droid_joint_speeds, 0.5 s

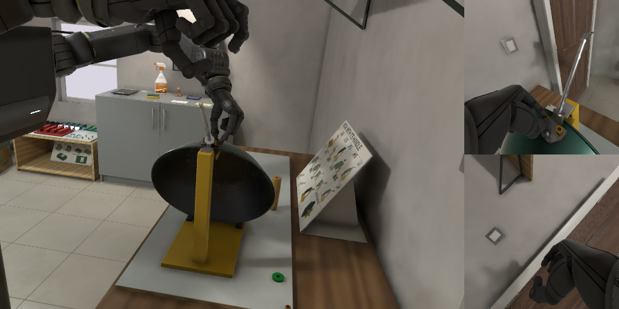R joints 84 63 -56 113 42 -65 50, 602 -280 510, 64 0 -77, 77 0 64, 11, tips 14 23 91, 14 56 92, 5 36 62, -8 34 55, -17 33 50. L joints 113 49 -116 105 107 -35 31, 536 101 312, -18 -38 -91, -90 43 0, 0, tips 13 -32 104, 14 -48 105, 6 -36 56, -8 -34 50, -18 -34 45. Torso joints 785. Base. Camera 661 -631 538, -12 94 -33, 99 15 8

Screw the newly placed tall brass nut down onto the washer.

[0.00, 0.00, 0.00, 0.00, 0.00, 0.00, 0.00, 0.87, 0.000, 0.000, 0.000, 0.000, 0.000, 0.000, 0.000, 0.000, 0.000, 0.000, 0.000, 0.000, 0.000, 0.000, 0.000, -0.17, -0.01, 0.20, -0.15, 0.30, -0.17, -0.53, 1.00, 0.000, 0.000, 0.000, 0.000, 0.000, 0.000, 0.000, -0.002, -0.004, 0.000, -0.002, -0.006, -0.001, -0.002, -0.002, 0.000, 0.000, 0.000, 0.000]
